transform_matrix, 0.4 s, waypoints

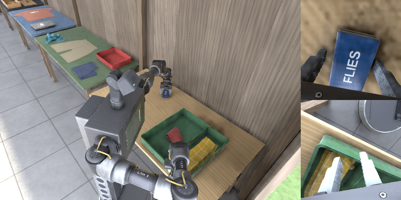R 379 -37 182, -3 17 -98, -99 -17 0, 32. L 123 850 19, -1 0 -100, 99 13 -1, 82. Base. Camera 416 -640 1252, -22 72 -66, 95 30 1
right matrix: 0.169 -0.985 -0.027 0.379 -0.970 -0.171 0.173 -0.037 -0.175 -0.003 -0.985 0.182; gripper: 0.032
left matrix: -0.128 0.992 -0.005 0.123 0.992 0.128 -0.003 0.850 -0.002 -0.006 -1.000 0.019; gripper: 0.082
base: 0.000 0.000 0.000

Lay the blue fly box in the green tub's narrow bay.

right matrix: 0.168 -0.985 -0.027 0.379 -0.970 -0.171 0.173 -0.038 -0.175 -0.003 -0.985 0.182
left matrix: -0.129 0.992 0.004 0.122 0.992 0.129 -0.001 0.850 -0.002 0.003 -1.000 0.019; gripper: 0.047
